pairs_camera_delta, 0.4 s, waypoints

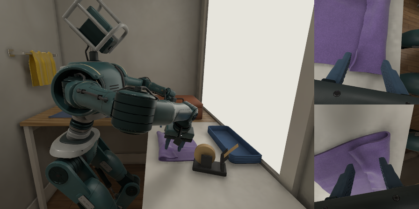R 69 186 744, -19 77 61, -98 -19 -7, 46. L 56 122 977, -10 91 -41, -99 -12 -3, 57. Base. Camera 415, 0 -97 -24

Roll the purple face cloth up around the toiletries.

R: position x=-24 y=-3 z=-13 rotation rx=+15.6 ry=+3.6 rz=-5.3 grip=+33 | L: position x=-22 y=-1 z=+11 rotation rx=-11.6 ry=-0.1 rz=-7.7 grip=+39 | base forward=+0 left=+0 turn_left=+0.0
